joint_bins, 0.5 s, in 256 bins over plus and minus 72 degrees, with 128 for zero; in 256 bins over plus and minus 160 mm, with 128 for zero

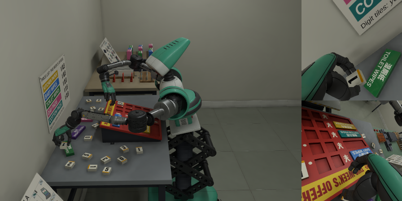R joints 121 40 -97 95 132 -79 -76, 473 -60 163, 18 -1 -98, -60 79 -12, 47, tips 15 16 124, 23 78 126, 6 78 125, -10 40 66, -22 39 59. L joints 108 54 -96 77 77 -54 25, 688 327 85, 3 1 -100, -100 4 -3, 31, tips 15 -23 124, 24 -69 125, 6 -69 125, -10 -41 57, -21 -40 52. Torso joints 173. Base. Camera 196 1740 967, 0 -91 -41, -100 1 -2

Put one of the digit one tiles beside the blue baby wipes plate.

125 138 122 99 128 135 137 125 128 128 128 128 128 128 128 128 128 128 128 128 128 128 128 135 141 134 169 138 125 110 43 128 129 128 128 127 129 128 127 128 127 127 127 128 127 127 128 128 128 128
